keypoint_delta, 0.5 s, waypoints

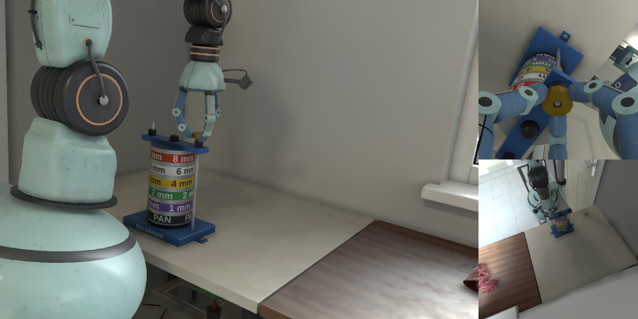R -68 179 960, 1 100 1, -55 1 -83, 23, tips 0 -20 146, 17 9 146, -17 9 145. Base. Camera 1168, 2 23 97, 100 -10 0

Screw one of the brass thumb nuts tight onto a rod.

R501501501498500507497500490t500495500i504503501m496502500 B500500500
